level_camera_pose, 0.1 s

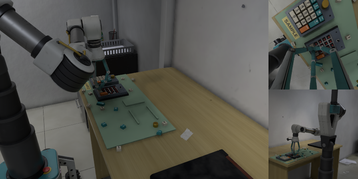R -178 484 946, 1 100 1, 80 0 -60, 0, tips 0 -5 199, 4 3 199, -6 4 199. Base. Camera 528, -1 47 88, 100 2 0
R455621487501600501580500440000t500500500i500500500m500500500 B500500500

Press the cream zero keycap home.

R455624486500600500580500439000t500504499i493495499m508496499
